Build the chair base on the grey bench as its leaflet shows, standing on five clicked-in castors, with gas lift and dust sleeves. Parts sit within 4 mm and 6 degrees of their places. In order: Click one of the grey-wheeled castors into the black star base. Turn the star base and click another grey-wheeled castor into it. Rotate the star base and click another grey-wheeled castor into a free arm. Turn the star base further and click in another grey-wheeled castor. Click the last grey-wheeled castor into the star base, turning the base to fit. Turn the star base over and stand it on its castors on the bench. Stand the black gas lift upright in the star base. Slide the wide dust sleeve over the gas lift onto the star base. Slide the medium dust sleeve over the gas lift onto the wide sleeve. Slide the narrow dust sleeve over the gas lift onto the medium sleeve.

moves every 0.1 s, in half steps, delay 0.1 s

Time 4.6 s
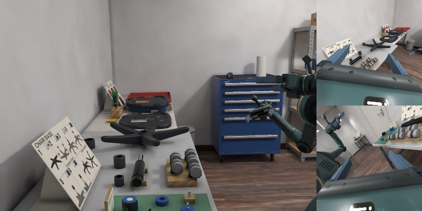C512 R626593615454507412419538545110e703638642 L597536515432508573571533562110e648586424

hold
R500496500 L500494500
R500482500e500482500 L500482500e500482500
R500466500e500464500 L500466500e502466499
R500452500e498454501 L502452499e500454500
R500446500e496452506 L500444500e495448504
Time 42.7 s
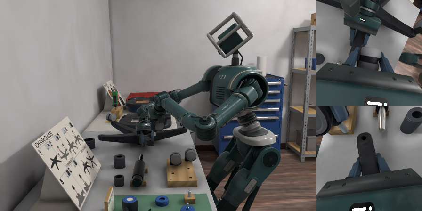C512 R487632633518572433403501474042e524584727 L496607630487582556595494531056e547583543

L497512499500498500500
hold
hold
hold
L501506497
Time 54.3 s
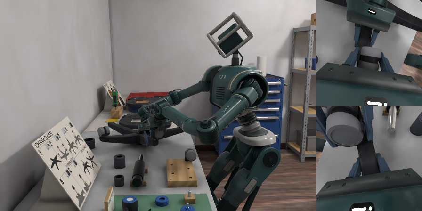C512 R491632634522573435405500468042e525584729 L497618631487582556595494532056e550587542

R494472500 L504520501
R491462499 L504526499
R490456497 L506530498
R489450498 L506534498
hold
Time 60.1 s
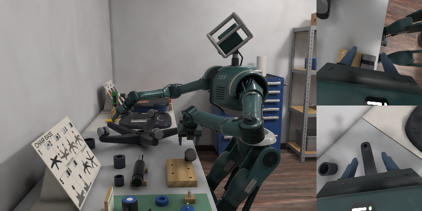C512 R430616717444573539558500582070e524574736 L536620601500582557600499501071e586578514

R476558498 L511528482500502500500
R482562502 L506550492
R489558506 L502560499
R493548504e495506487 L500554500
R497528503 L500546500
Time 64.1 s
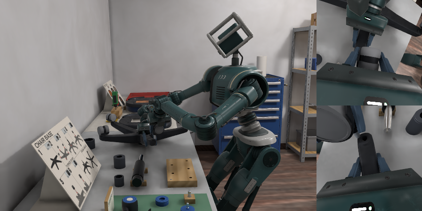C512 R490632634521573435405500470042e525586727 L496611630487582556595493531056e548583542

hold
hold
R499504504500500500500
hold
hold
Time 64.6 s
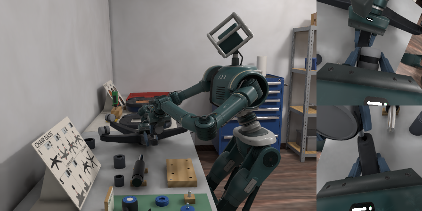C512 R490632634522573435405500469042e525586728 L497611630487582556595493531056e548583542

hold
L497506503
L493514504
L494524502
L498526501
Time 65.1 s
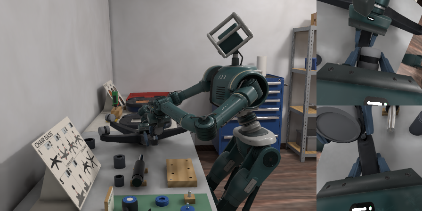C512 R490632634521573435405500469042e525586728 L496613631487582556595493531056e548583542

L500526500
R499504503 L500524500
R499494503 L502522499
R496484501 L502520499
R494472502 L504522499
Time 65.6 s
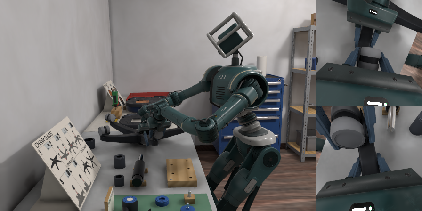C512 R490632634521573435405500469042e526586728 L496618631487582556595494531056e549586542

R492464501 L504526499
R492458501 L506532500
R491452499 L506534498
R491452499 L508536497
L507536496
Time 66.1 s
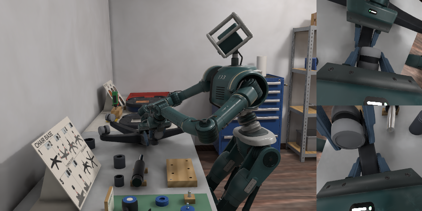C512 R490632634522573435405500469042e526586728 L495618631486581557595495531056e549586542

R496470499 L507530496
R498484501 L505522496
R499498503 L501514497
R499508504 L499506498
R499516504 L500500500
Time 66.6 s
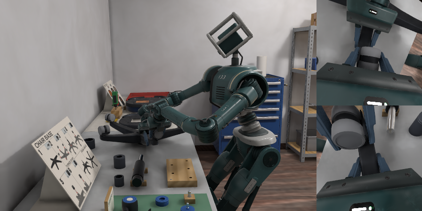C512 R490632634522572435405501468042e525586728 L495618631487581557595493531056e549586542

R499524504 L502494499
L502492499
hold
R500522506 L501490502
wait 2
R500516506 L503496501
R500510506501500504528 L503502501499500503519
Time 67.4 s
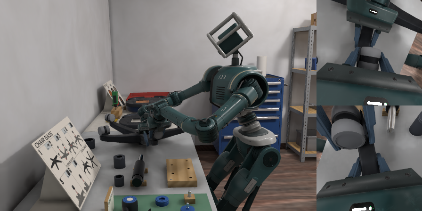C512 R490632634522573435405501468042e525586727 L495618631487582556595493532056e549586542

R499508504
L500502500
R502510506 L498500501500500500500
hold
R501504504
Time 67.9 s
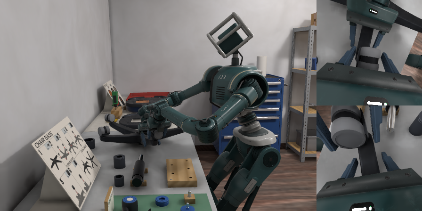C512 R490632634521573435405499468070e525586728 L496618631487582556595494532075e549586542

R499498504 L501494497
R497474510 L502474495
R495446516499502498494 L504450488500500500486
R495422516503508497500 L506426475
R494412508507516496500 L511416458500498500500
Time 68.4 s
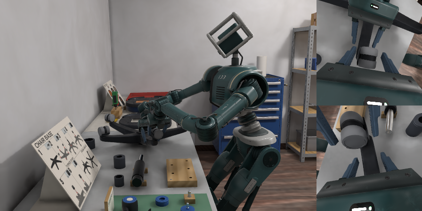C512 R490625636521573435405500469064e525584730 L496612629487582556595494532069e549584541

R500418487512532492500 L519418432503494501500
R504436469516544486500 L526432409503492503500
R509454452520552485500 L529444393504492505500
R511462446520554485500 L529452387504492505500
R514468442522554484500e467456452 L530456384503490503500
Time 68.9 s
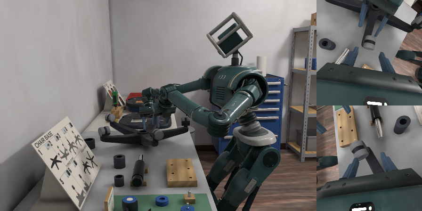C512 R490608631507581441401511504064e521573730 L502593608481580557593496537061e558575527

R513470445521556482500 L530456384503490503500
R510470450519556483500 L531456386503490503500
R511470452520556485500 L530456384504490505500
R511470452520556485500 L530456384504490505500
R512470449522556484500 L530456384503490503500
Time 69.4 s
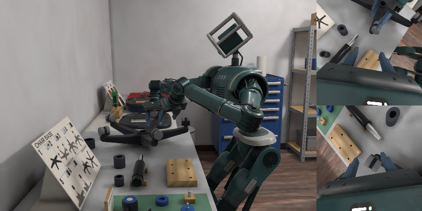C512 R493600617493591459417518553064e513562715 L510581578472577557589498546061e583566511

R515470451521554482500 L528458391503490503500
R515468451522554484500 L527462400501492504500
R515468451522556484500 L521468421501494504500
R517468450520556485500 L513478447501496502500
R517470452520556485500 L505490473
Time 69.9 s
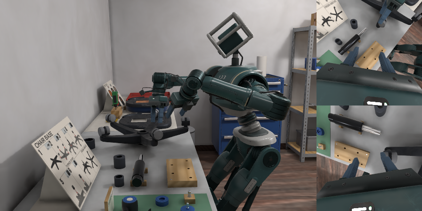C512 R497592604492598482455513589064e511551690 L517571553465575557585500552061e604555507

R515470452520554485500
R515472457519546487500
R514476466516536490500
R508486480509522495500
hold
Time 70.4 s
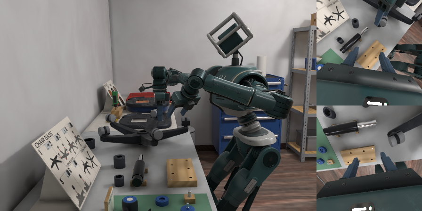C512 R501585593499600501495499600064e518543667 L517571551465575557585500552061e606554507

hold
hold
hold
R500510500e499510503 L500510500e502506499
R500526500e499526503 L500526500e504520501
R500542500e499538503 L499544498e506530500
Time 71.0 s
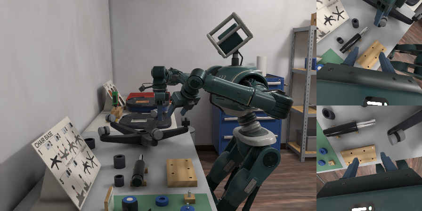C512 R501585593499600501497499600064e518543665 L517571551465575557585500552061e606554507

R500546500e499540503 L499544498e504534501
R500540500e500538500 L500538500e502534499
R500536500e500536500 L501536502e502536499
R500536500e500536500 L500538500e500538500
R500536500e500536500 L500536500e500536500
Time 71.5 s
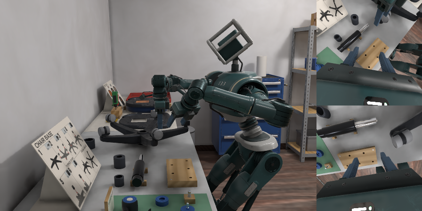C512 R501596593500600501497499600064e518553665 L517582551465575557585500552061e607562507

R500526500e502530499 L500526500e497536499
Re502518499 Le496528499
hold
hold
hold
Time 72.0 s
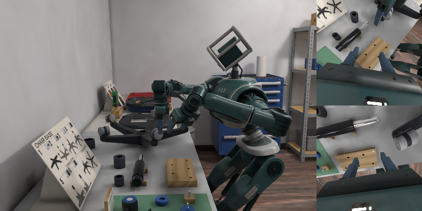C512 R501601593500600501497499600064e518559665 L517587551465575557585500552061e606570507

hold
B500499499
B502496496
B504490490
B507484483
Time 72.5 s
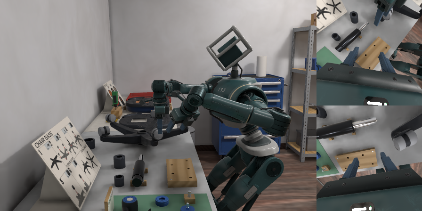C512 R500601596499600501498499600064e518559668 L515587554466575557586500551061e604570508

B509478477
B512473472
B513468468
B514466465
B514463463
